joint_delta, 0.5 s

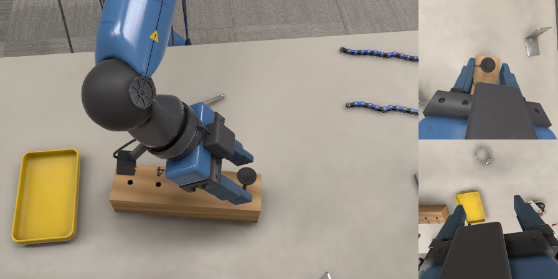R joints -3 50 36 0 -86 3, 696 -179 171, 0 0 -100, 0 -100 0, 94. L joints -16 41 30 -38 -80 106, 638 195 97, 10 61 -79, 99 -17 -1, 49. Torso joints 773. Camera 889 123 636, -50 6 -86, 10 100 1

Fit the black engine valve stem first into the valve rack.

R500502496500502500500 L466450731509336415500
